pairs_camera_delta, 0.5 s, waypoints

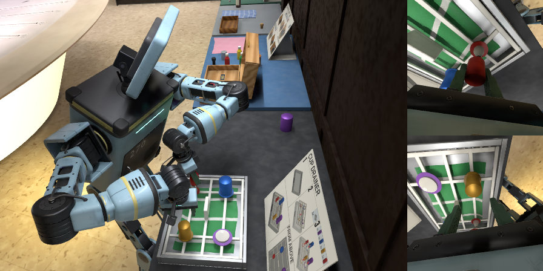R -70 256 1084, 5 62 79, -100 9 0, 61. L -32 163 1271, 32 70 64, -35 -54 76, 35. Base. Camera 999, -7 -80 -60

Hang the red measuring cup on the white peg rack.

R: position x=+0 y=+0 z=+0 | L: position x=-4 y=+31 z=+22 rotation rx=-0.4 ry=-0.1 rz=+0.2 grip=-34 | base forward=+0 left=+0 turn_left=+0.0
